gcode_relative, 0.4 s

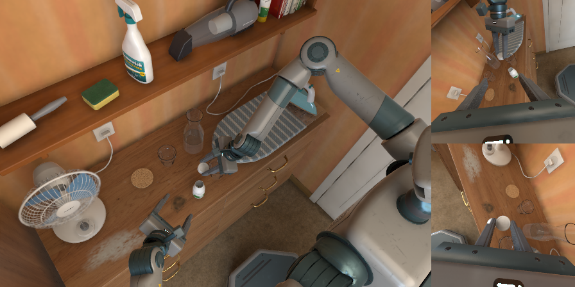R 580 118 1078, 40 30 -87, 85 -48 22, 42. L 481 316 1163, 46 -67 -58, -88 -26 -39, 90. Camera 167 518 2121, 38 -40 -83, -63 -77 8

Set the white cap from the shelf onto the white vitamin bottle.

T1 G91 G1 X-9.8 Y4.1 Z-44.8 A-1.4 B-1.6 C5.9 S32.4
T2 G91 G1 X4.7 Y-48.2 Z-96.7 A-10.8 B4.0 C15.4 S90.0
